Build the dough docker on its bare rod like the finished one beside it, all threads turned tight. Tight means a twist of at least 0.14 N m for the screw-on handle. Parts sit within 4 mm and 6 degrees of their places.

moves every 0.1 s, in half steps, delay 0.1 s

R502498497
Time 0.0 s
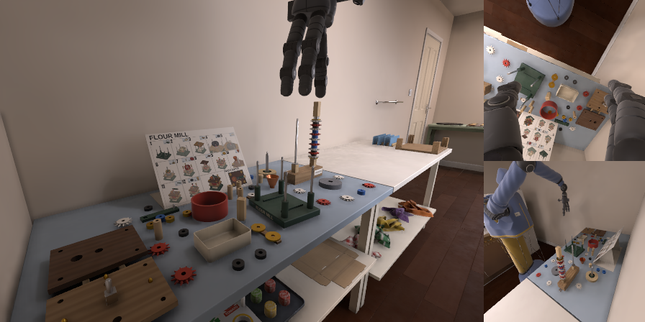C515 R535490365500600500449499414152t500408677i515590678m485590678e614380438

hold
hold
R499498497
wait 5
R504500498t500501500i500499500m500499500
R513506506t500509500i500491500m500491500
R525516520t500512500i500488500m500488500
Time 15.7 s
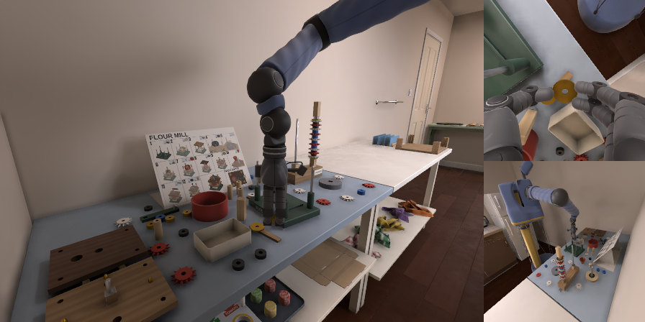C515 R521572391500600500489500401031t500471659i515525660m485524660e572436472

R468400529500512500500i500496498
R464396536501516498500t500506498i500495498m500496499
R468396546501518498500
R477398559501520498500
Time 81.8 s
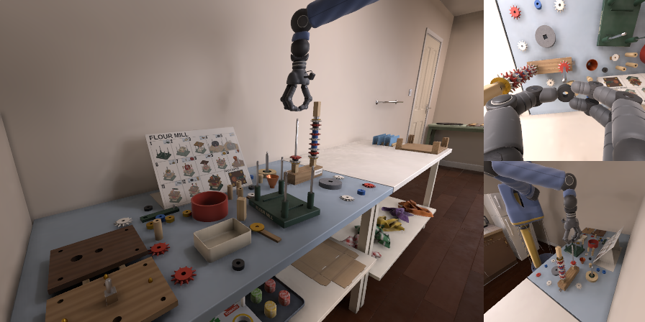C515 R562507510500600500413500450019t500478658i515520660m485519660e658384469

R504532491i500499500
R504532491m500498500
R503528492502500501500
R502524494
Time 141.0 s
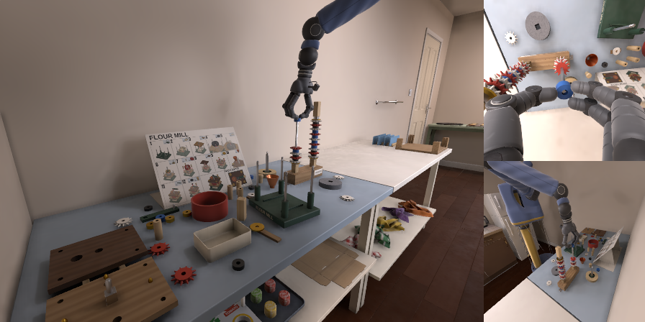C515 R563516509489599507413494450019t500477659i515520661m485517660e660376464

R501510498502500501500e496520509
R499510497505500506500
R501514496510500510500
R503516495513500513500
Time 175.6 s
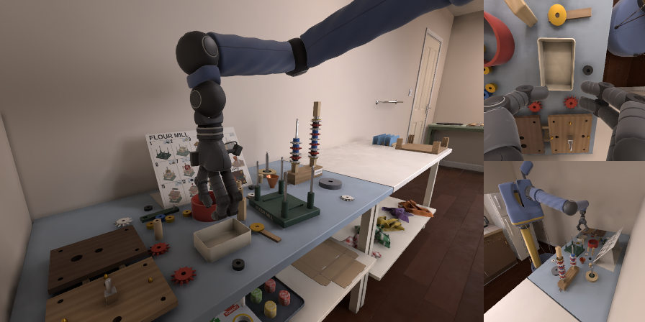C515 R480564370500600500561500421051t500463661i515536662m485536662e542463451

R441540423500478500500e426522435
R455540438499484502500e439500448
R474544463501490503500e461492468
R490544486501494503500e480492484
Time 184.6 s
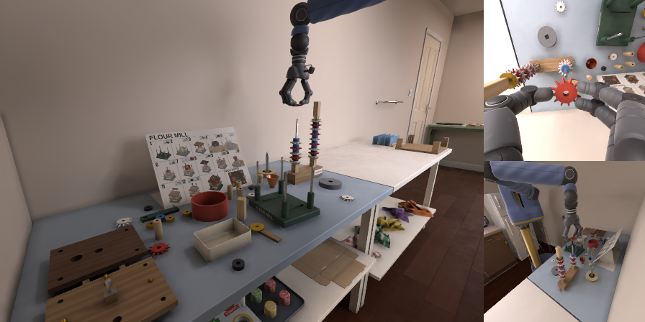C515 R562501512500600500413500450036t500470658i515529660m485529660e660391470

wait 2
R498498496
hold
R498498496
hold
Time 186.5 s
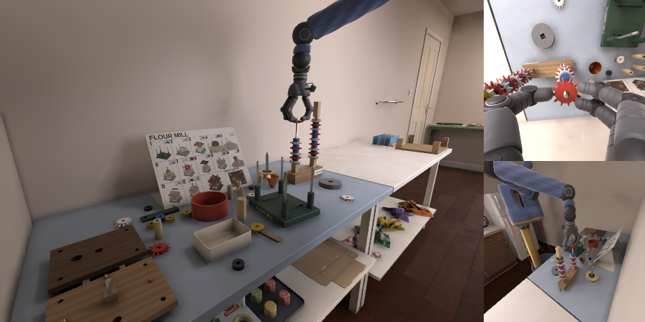C515 R563520509499600500413499450036t500470658i515529660m485529660e656387470

R499558497
R499558497
R499546497e484532513
R499532497
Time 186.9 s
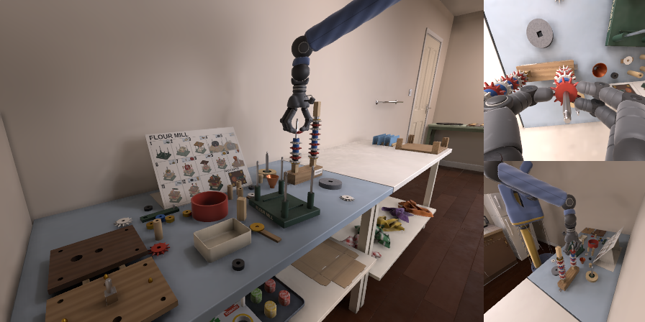C515 R563533509499600500413499450036t500470658i515529660m485529660e653391472

R501518498
R502506497t500503499
R501500496t500500501i500501501m500501501
R499498497t500495503i500505504m500505504
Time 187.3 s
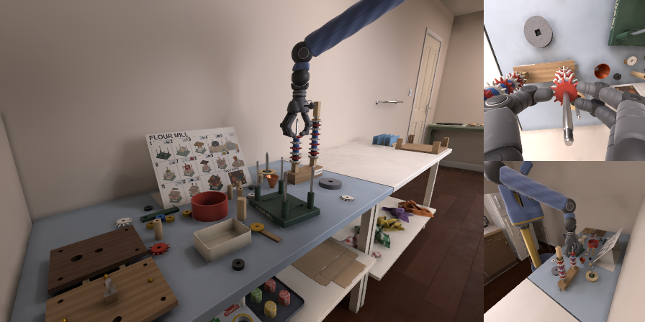C515 R563537509499600500413499450036t500470659i515529660m485529660e652394473

Rt500492504i500509505m500509505
Rt500491504
Ri500506503m500507503
Ri500502501m500503501
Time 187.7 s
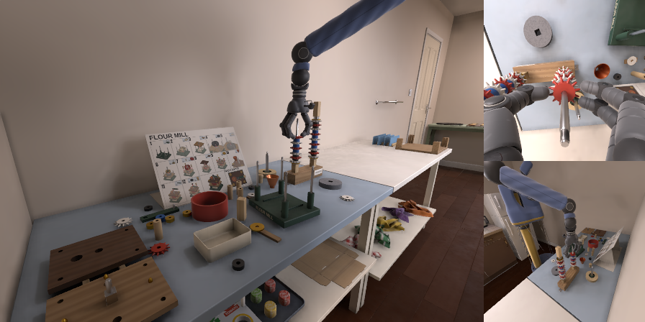C515 R563537509499600500413499450052t500462663i515537665m485537665e652394473

Rm500501501
hold
Rm500499500
hold
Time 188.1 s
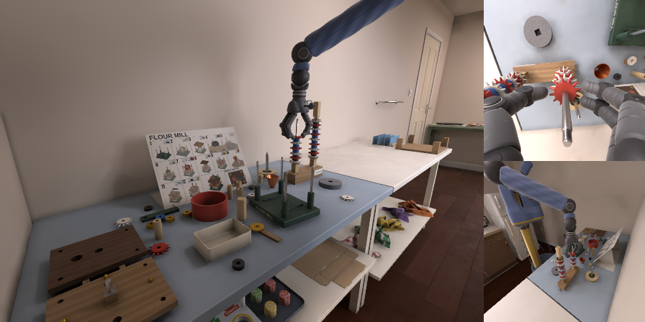C515 R563537509499600500413499450055t500461664i515538666m485538666e652394473

R501494496
R504486491
R509478484
R517480468
R526488452
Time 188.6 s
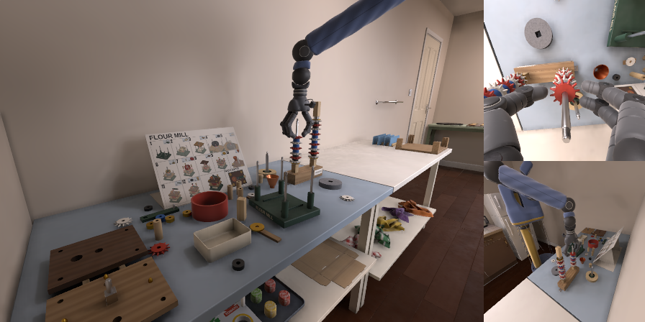C515 R564535508499600500413499450055t500460664i515538666m485538666e654393472

R530494443
R526496440t500502498i500496495m500496495
R501502438497498501500t500509496i500495498m500495498e509510501
R472506438497494501500t500505499i500497500m500497500
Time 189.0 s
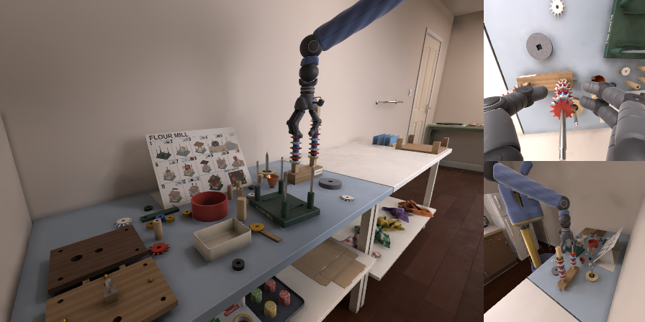C515 R570533495499600500413499450051t500462663i515536663m485536663e661390469

R439512437497490501500t500499499i500498497m500498497
R418516436497490498500t500505498i500498497m500498497
R399518436496488499500t500500497m500498497e408542532
R388520438497484501500t500502498i500496499m500496499e401552532
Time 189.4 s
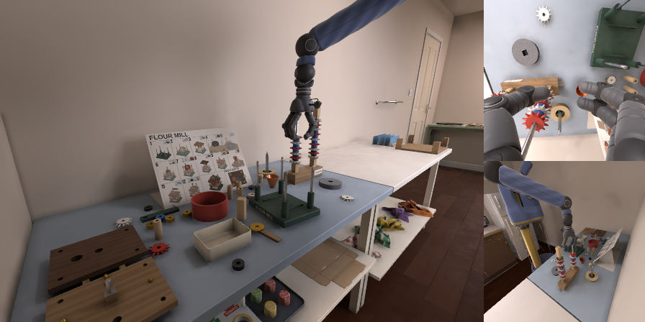C515 R559536484499600498416498445045t500465660i515532661m485533661e653394473

R385520441497482501500t500502500i500495500m500495500e393556529
R385520441497482501500t500508498i500496498m500496498e394556524
R385522441499480502500t500514496i500493497m500493497e393558519
R386524439501478503500t500501500i500498500m500498500
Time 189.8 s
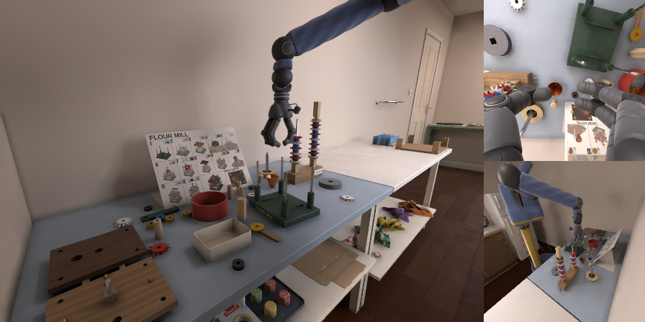C515 R532541469499600496425497434033t500472658i515528659m485528659e627407479

R385524441501478503500t500501499i500495499m500495499
R387526442501478503500t500494502i500502502m500502502
R389528443502480501500
R389528443502478501500
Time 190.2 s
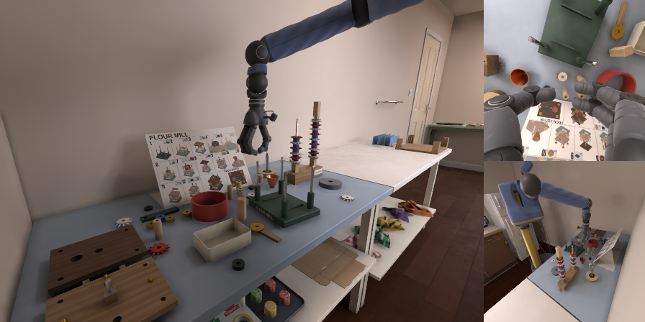C515 R507547457499600495437496423029t500473657i515525659m485525659e603420479

R388528440501478503500
R388526440501478503500i500501500m500501500
R391526440502480501500
R389526439502480501500
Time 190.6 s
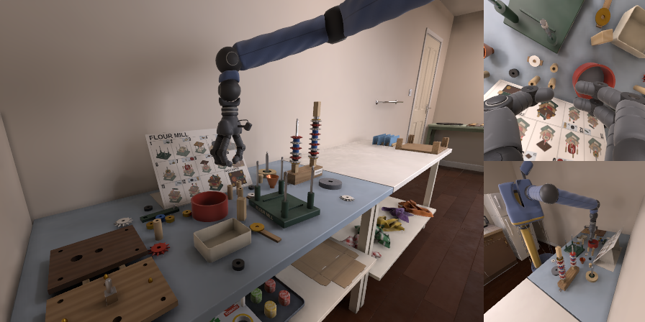C515 R486553446499600495448495414033t500471658i515527660m485527660e585431476

R390528437501480503500e390562456
R390526437502480504500e391552450
R392524438502482504500
R395528438501484503500
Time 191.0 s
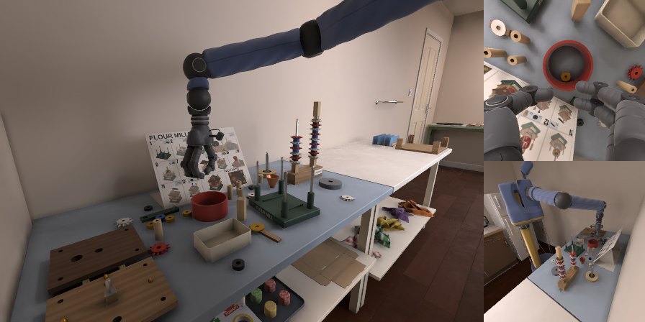C515 R462560433499600495462495408034t500471658i515527660m485527660e562444467

R400530441501486503500
R406532446503488502500
R424532455503490502500
R443532466
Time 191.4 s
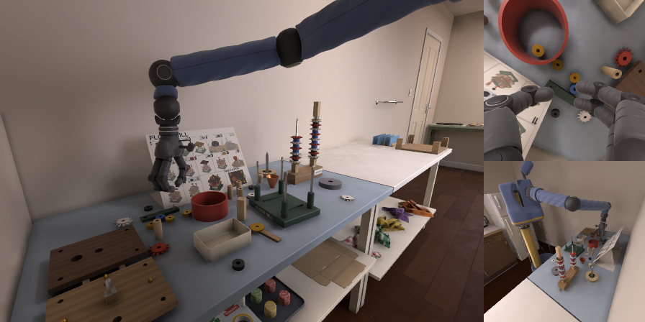C515 R440567421500600495472495404034t500471658i515527660m485527660e541453453

R469536481501496503500
R488540492
R499536497
R503526499
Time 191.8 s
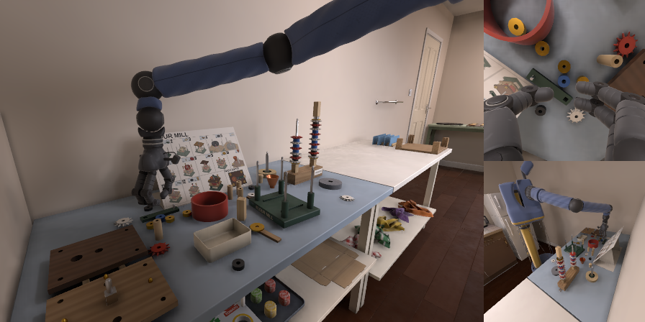C515 R431576416500600495476495403034t500471658i515527660m485527660e533459445

R504516501
R503508499
R501502498
hold
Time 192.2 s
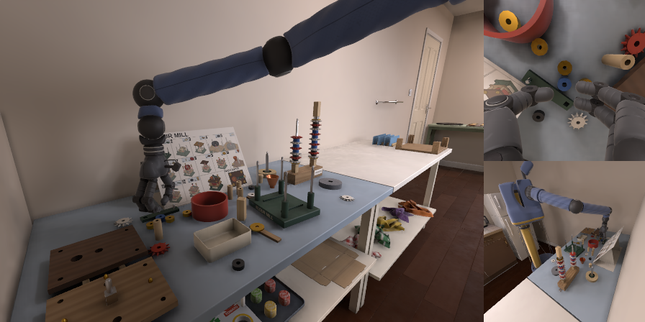C515 R431581416499600495476495403034t500471658i515527660m485527660e533461444

hold
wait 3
R506496499
hold
hold
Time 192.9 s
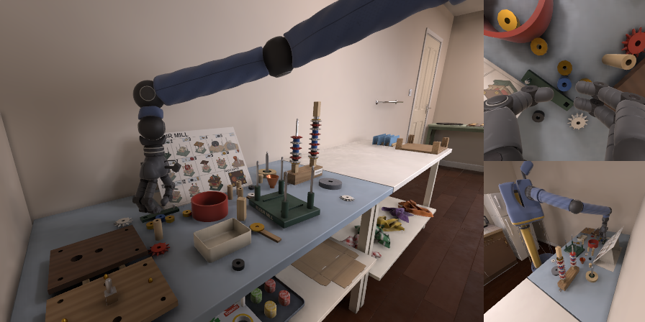C515 R432581416499600495475495403034t500471658i515527660m485527660e533461445

hold
R504506498t500502500i500499500m500499500
R504516498t500504499i500497499m500497499
R503524499t500501500i500499500m500499500e489510488
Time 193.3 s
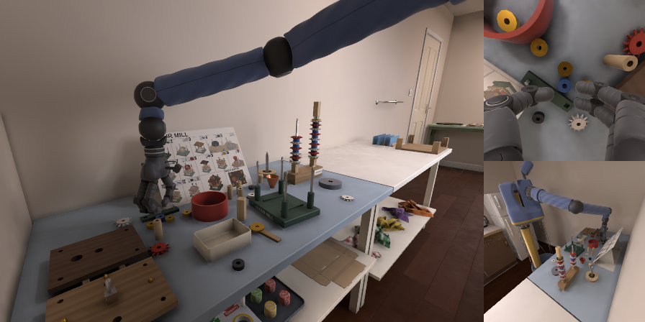C515 R432582416499600495476495403032t500472658i515527660m485527660e533461445

R503526499
R503522499t500499501
R504516498
R504510498
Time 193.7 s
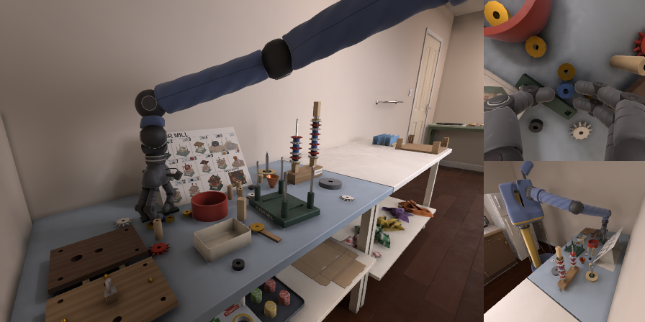C515 R432588416499600495476495403031t500473658i515526660m485526660e532463443

hold
R503498499
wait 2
Rt500504500i500496500m500496500
Rt500505500i500495500m500495500
Ri500495500
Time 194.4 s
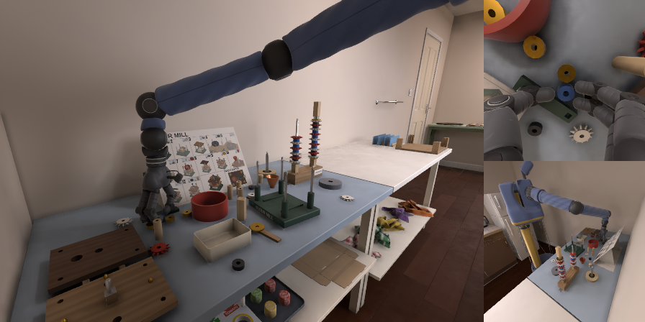C515 R432589416499600496476495403029t500474659i515525660m485525660e532464443

R501496498t500503500i500495500m500495500
Rt500502500i500496500m500496500
Rt500503500
Rt500499500i500500499m500499500
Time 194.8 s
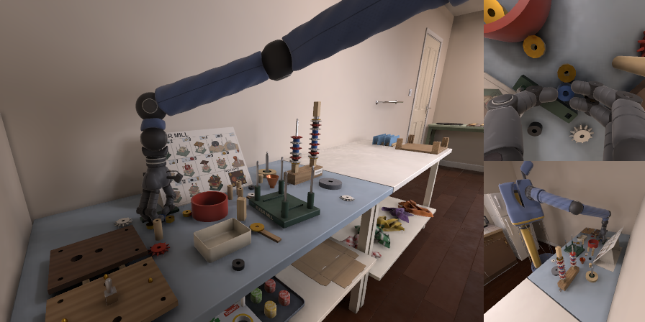C515 R432589416499600495476495403019t500478659i515519660m485520660e532464443

Rt500501499i500499499m500499499
Rm500498499
Rt500502499i500497500m500497499
hold
Rt500502499
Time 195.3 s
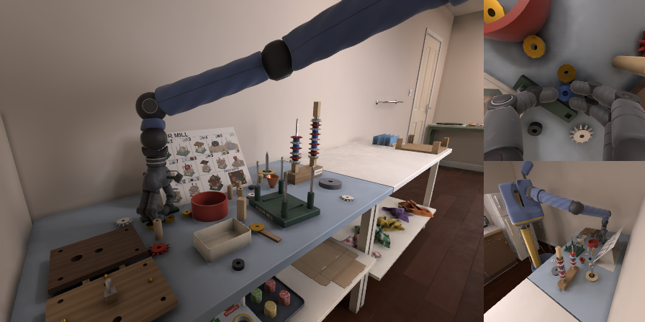C515 R432589416499600495476495403018t500478658i515518660m485519660e532464443

Ri500498499m500498499
hold
hold
R503492499
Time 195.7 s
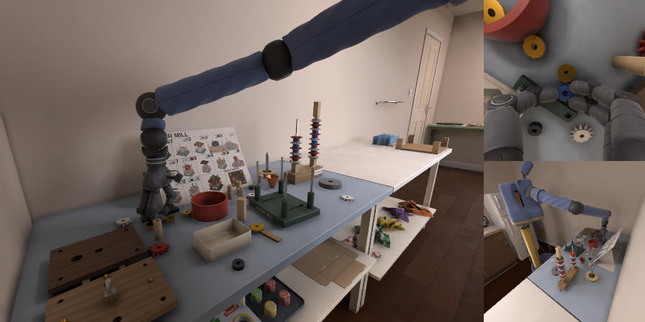C515 R432589416499600495476495403018t500478658i515518660m485519660e532464443

R503490499
R501486498
R502468497
R502448497
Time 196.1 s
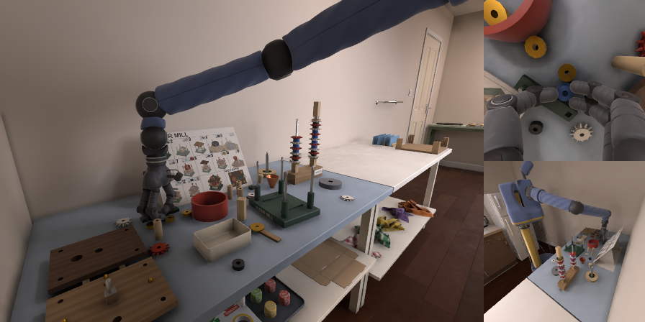C515 R432588416499600495476495403018t500478658i515518660m485519660e532463443

R504438498
R504436501
R519440511501502498500
R537444523501504498500
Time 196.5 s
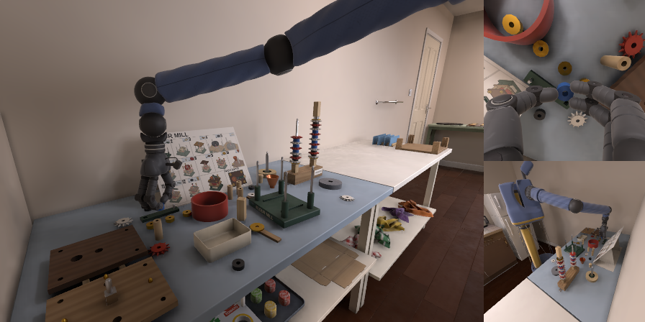C515 R432575417498600496475495403018t500478658i515518660m485519660e535458448

R559446538501508498500
R574444551503510499500
R591444562504512498500m500497499
R600442566502514497500
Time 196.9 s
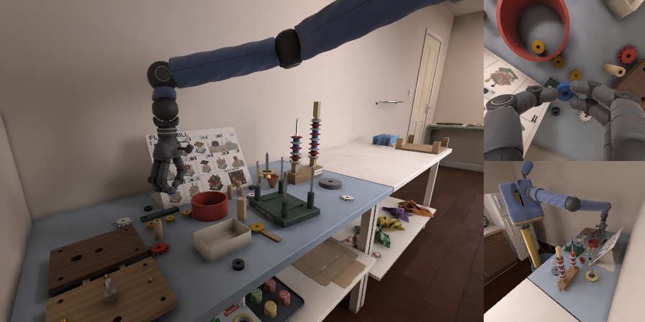C515 R443566424498600497470497404018t500478658i515518660m485519660e545452456

R602444567502516497500
R602446570501518498500
R602446570501520498500m500497498
R604446571499520497500
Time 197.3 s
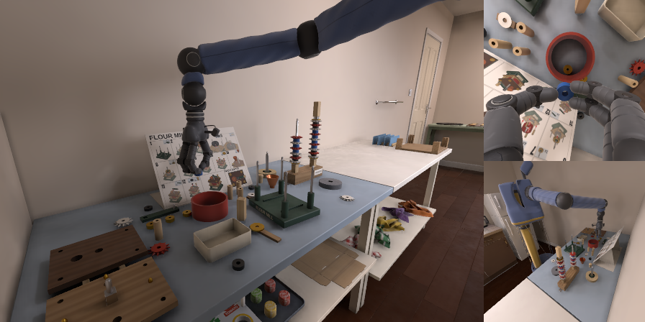C515 R464554439499600500460499408018t500478658i515518660m485519660e565442468

R602446570499520497500
R603446573498522499500
R603446573498522499500
R601444572498522499500e601450518
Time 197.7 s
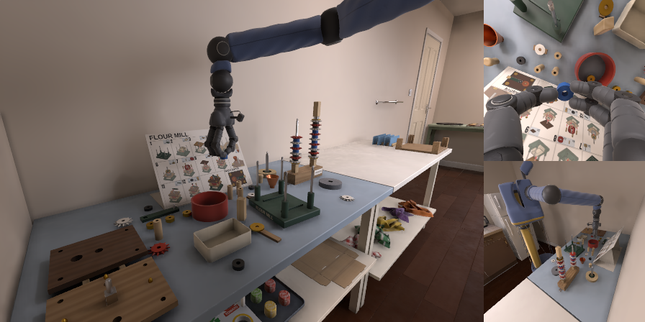C515 R485544454499600500446500416018t500478658i515518660m485519660e588429477

R601444569501522498500e600454513
R601444569501522498500e601458508
R601444572498522499500
R601444572498520499500
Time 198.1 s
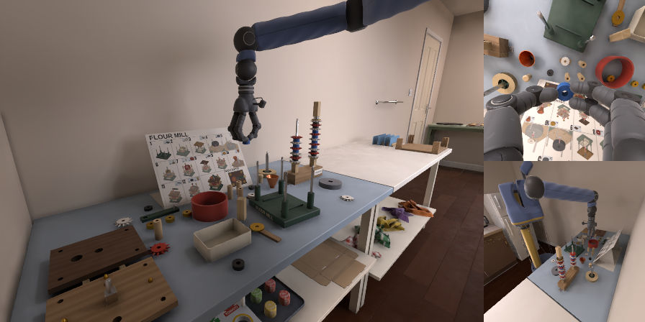C515 R507532470499600501433500426018t500478658i515518660m485519660e611417480

R601444572501520498500
R601444569501520498500e592462490
R601444569498518499500e591470487
R602444570498516499500
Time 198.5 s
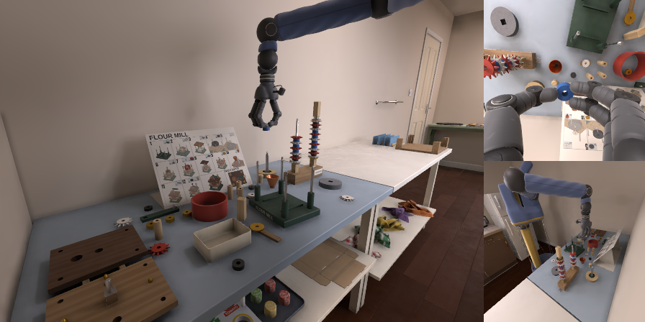C515 R531520488500600500422500438018t500478658i515518660m485519660e638405478

R600444571501516498500
R595446567501514498500
R586452559500512500500e558478482
R573458550500510500500e545482484
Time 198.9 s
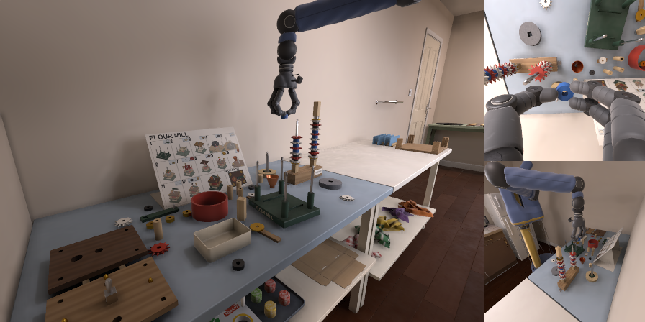C515 R549510501500600500416500446018t500478658i515518660m485519660e651399474

R551470535e522468486
R531480521501502498500e499454487
R518488510501502498500e488462492
R511490505e487468494
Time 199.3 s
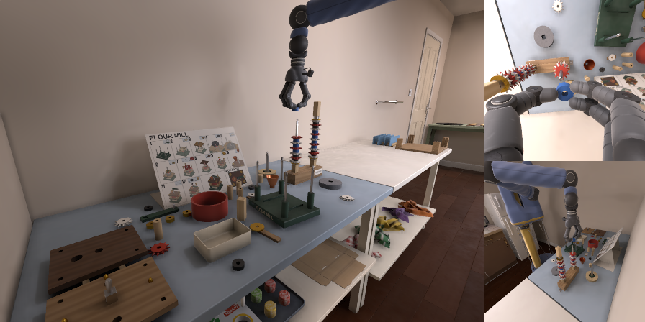C515 R561503510500600500413500450018t500478658i515518660m485519660e659389470

Re485476497
R503496499e484482499
Re487492501
hold
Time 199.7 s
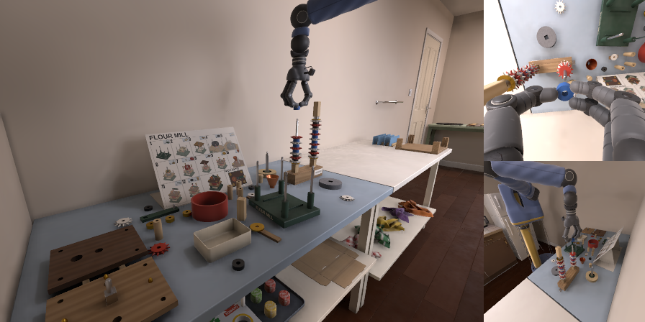C515 R562503511500600500413500450018t500478658i515518660m485519660e658384468

hold
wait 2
R498498496
R495498497
hold
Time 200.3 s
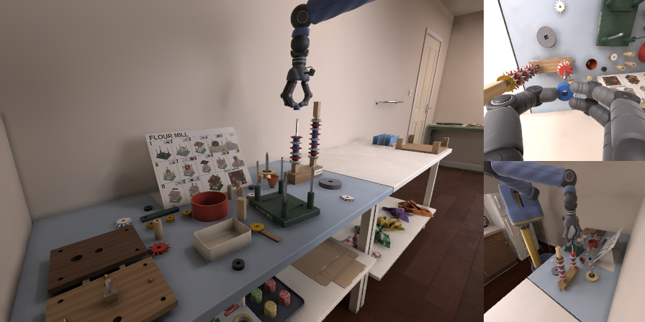C515 R562503511500600500413500450018t500478658i515518660m485519660e658384468

hold
hold
R503512492498500503500e493494500
R505526489497500505500t500501500e492484497
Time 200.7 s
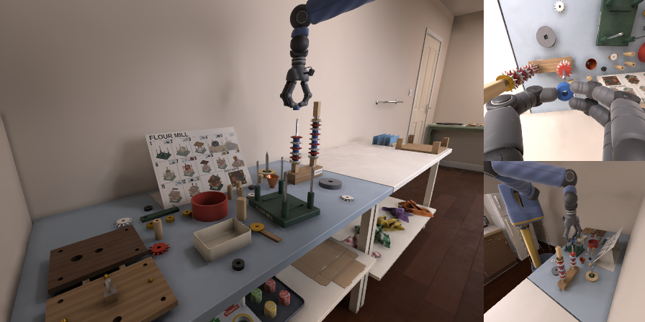C515 R562504510499600499413499450018t500478658i515518660m485519660e658384468

R508534488498500506500e498496499
R505534489498500506500
R503530492498500506500
R501524496m500498499
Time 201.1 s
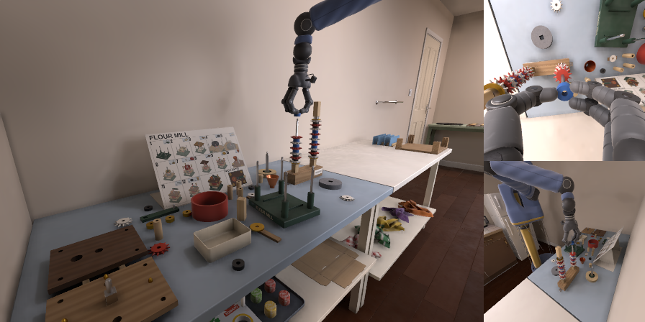C515 R563511509496600498413495450018t500478659i515518660m485519660e659383468

R502524497
R501526496
R499532497
R499538497
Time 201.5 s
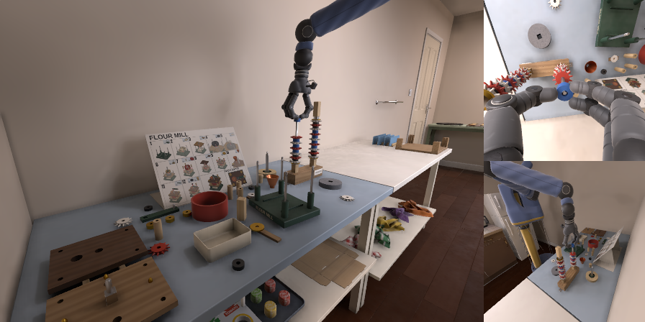C515 R563517509495600498413494450018t500478659i515518660m485519660e659385468

R499548497
R499552497
R499546497
R499536497
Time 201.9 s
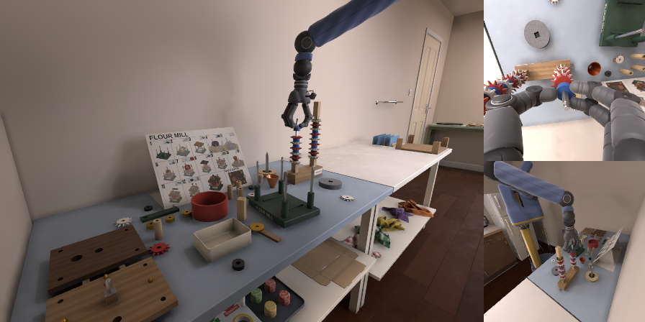C515 R563528509495600497413494450018t500478659i515518660m485519660e657389470

R501520498
R501508498i500499499m500499499
Rt500501500i500499500
Rt500499500i500501500m500501500
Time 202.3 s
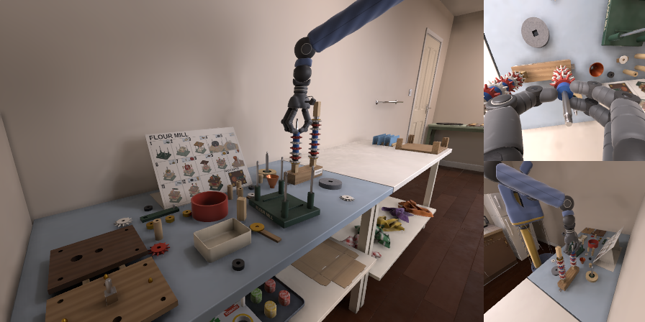C515 R563532509495600497413494450018t500478659i515518660m485519660e655391471

Rt500497500i500502500m500502500
Rt500496500i500504500m500504500
Rt500495500i500505500m500505500
Rt500494500i500509500m500508500
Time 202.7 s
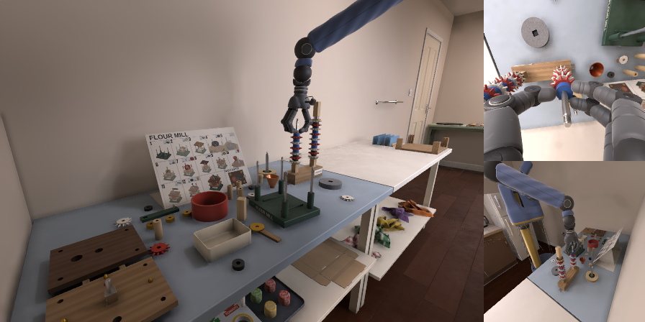C515 R563532509495600498413494450024t500475659i515521660m485521660e655391471

Ri500507500
Rt500498500
hold
hold
hold
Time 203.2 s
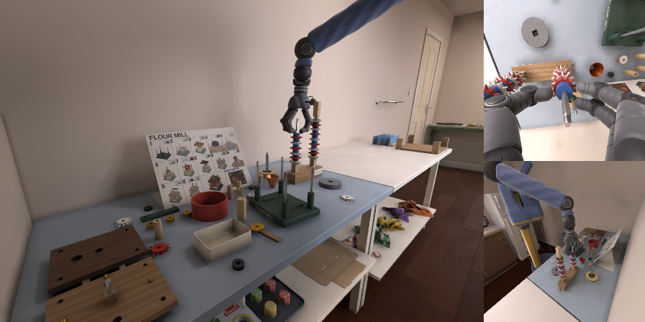C515 R563532509495600498413494450036t500470659i515528660m485528660e655391471

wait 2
R503486492e501510503
R507476483e508502498
R519480465e516496494
R528490444t500497500i500503500m500503500
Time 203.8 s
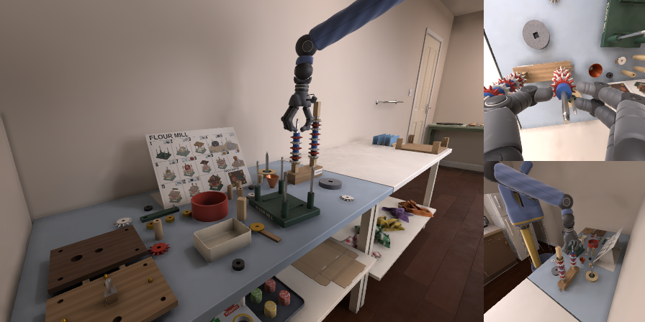C515 R564530507495600498413494451036t500470659i515528660m485528660e657391471

R539496425t500493502i500508502m500508502
R550502413t500493502
R559518407499502497500m500505502e543498483
R563536408501504496500e537510489
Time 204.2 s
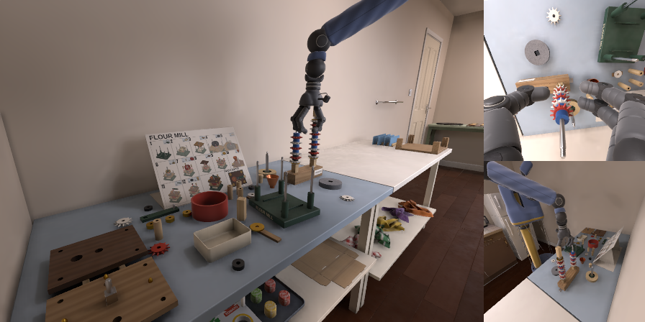C515 R573530491495600498413495451049t500464661i515535662m485535662e667387467

R564558413501504496500
R560574423501504496500
R556588432501504496500
R553594437501504496500e491542516
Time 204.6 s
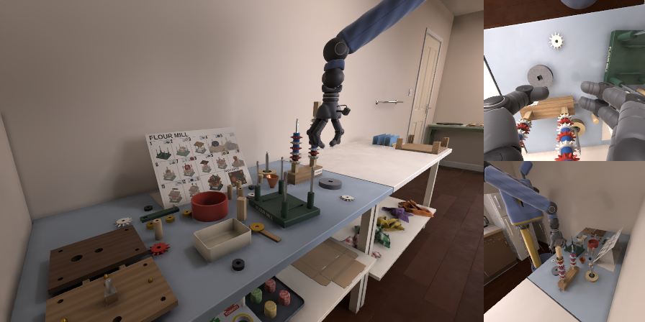C515 R587544474498600500412498453050t500463661i515536662m485536662e674389465

R551596443e493550517
R549596449499504497500e490552518
R546592454e488550518
R540582459500502500500e487548515
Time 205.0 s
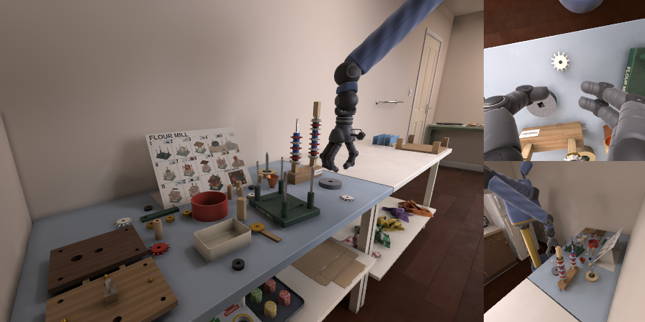C515 R598566462500600500410500456051t500463661i515536662m485536662e673398468

R530566467e488538514
R523552477500502500500e488534511
R512534486e489526509
R503522495
